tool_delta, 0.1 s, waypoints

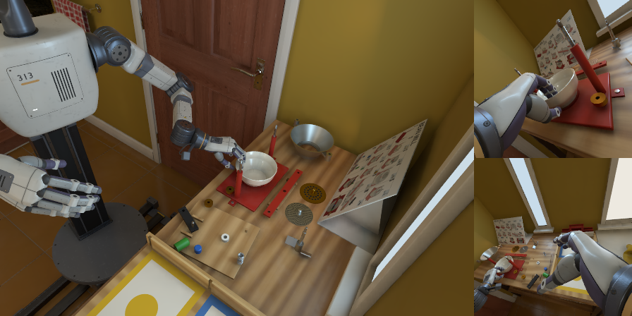R -272 459 403, 52 62 59, 77 -5 -63, 96, tips 15 -12 123, 21 106 124, 4 106 125, -13 107 122, -28 104 102. L 57 786 788, 53 84 -6, -84 54 5, 21, tips 15 -29 125, 24 -65 125, 6 -64 125, -10 -40 64, -21 -39 59. Base. Camera 1686, 5 69 72, 100 -8 0

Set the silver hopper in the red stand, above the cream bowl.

R500500500 L492474457495497515508t500504500i500496500m500496500r500500502l501499499 B500501500
